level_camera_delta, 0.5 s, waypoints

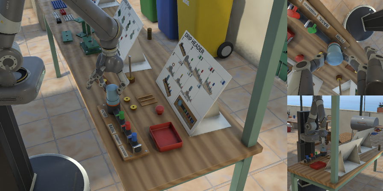R -148 808 1119, -3 100 2, -90 -3 44, 41, tips 0 -35 176, 30 98 175, 0 30 178, -30 106 172. Base. Camera 942, -1 60 80, 100 1 0

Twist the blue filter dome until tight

R499499498500503500507t500496500i500500500m500504501r500500501 B500500500
